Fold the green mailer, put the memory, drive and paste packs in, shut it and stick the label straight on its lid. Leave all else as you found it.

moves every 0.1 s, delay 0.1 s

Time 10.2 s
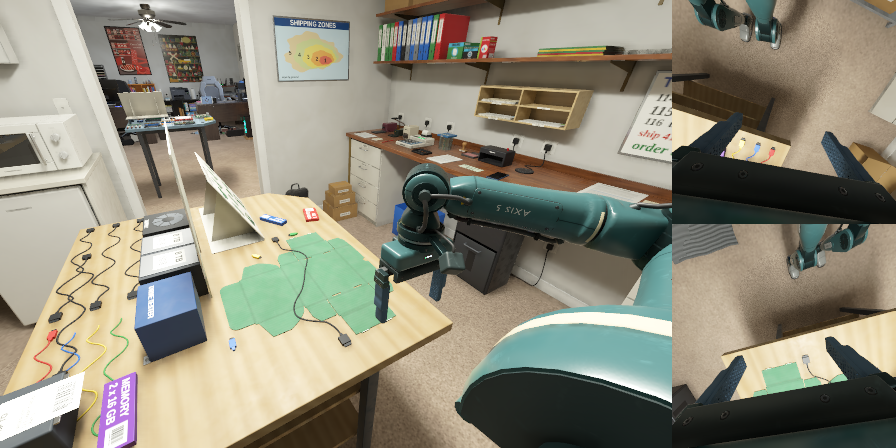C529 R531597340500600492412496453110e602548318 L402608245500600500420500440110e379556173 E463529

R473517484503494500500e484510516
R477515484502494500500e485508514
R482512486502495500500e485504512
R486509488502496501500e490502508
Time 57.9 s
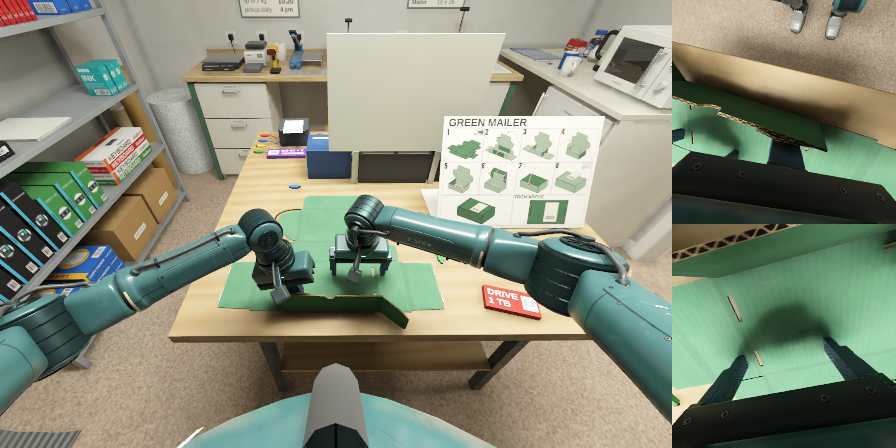C543 R514641356500598518400500500105e575574304 L481639337524597500403524500000e410585290 E500543

L483462518
L477459519500500501500
L474469530500500504500
L472485543500500507500
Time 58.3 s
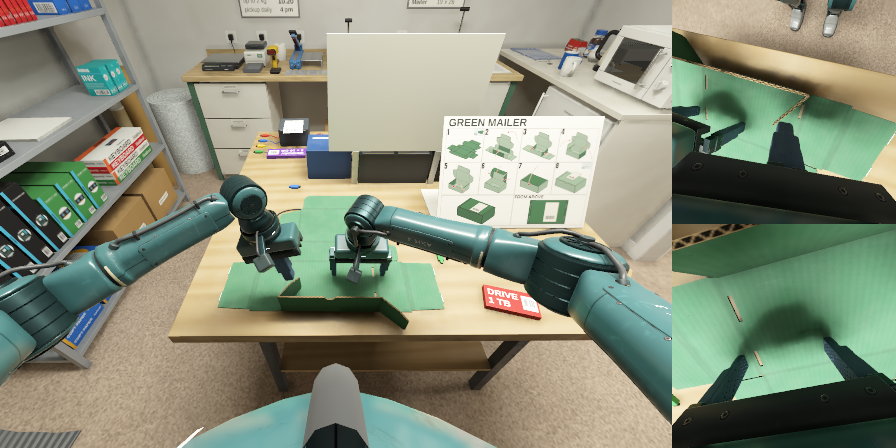C543 R514641356500598518400500500105e575574304 L473622345523597500403523500000e408576294 E500543

L470501547499500509500
L467513545500500509500
L466522541500500509500
L467529538500500510500
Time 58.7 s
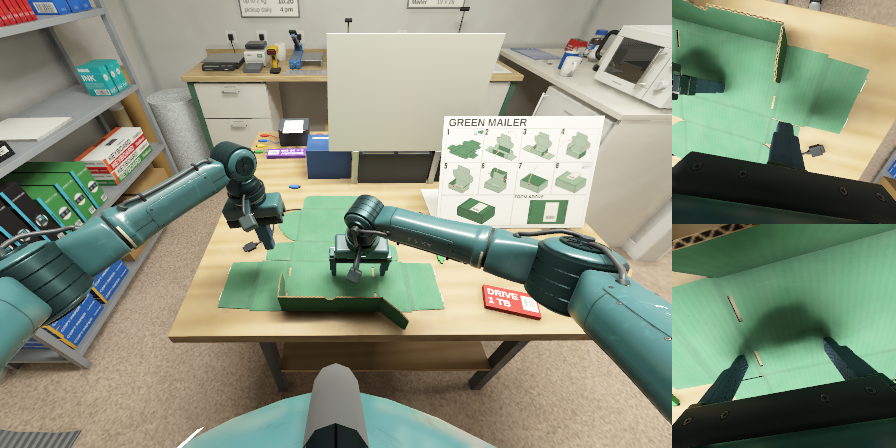C543 R514641356500598518400500500105e575574304 L461622362512599499401512500000e414572300 E500543

L477539528501500508500
L488546516501501506500
L496537507501501504500
L501522503501500502500
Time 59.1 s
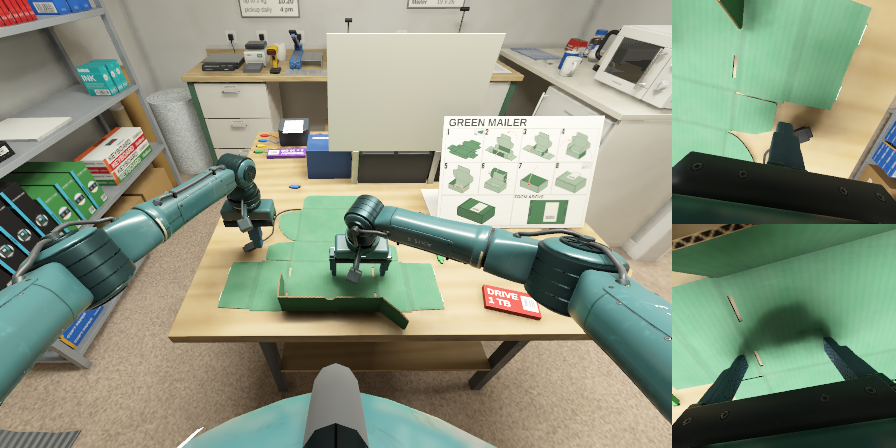C543 R514641356500598518400500500105e575574304 L451637373502600499400502500000e426572304 E500543

L505510501
L508504501
L508502501
L505501501
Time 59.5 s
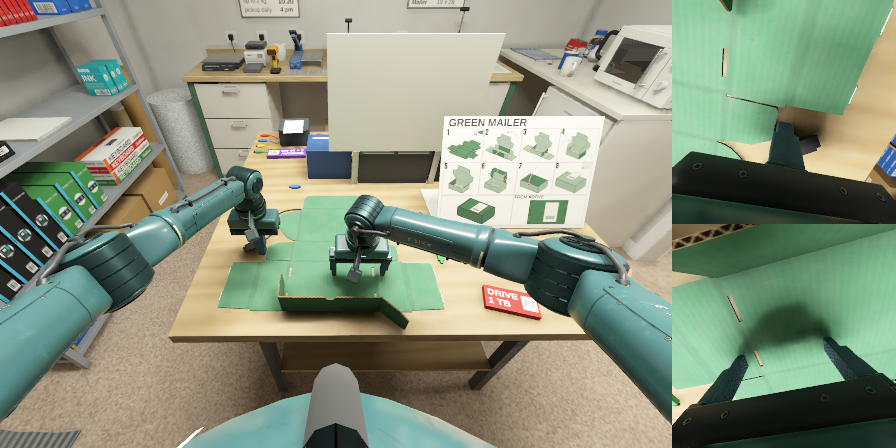C543 R514641356500598518400500500105e575574304 L453642374500600500400500500000e430573305 E500543

L504498501
L505493501
L507489501e496493502
L509487501
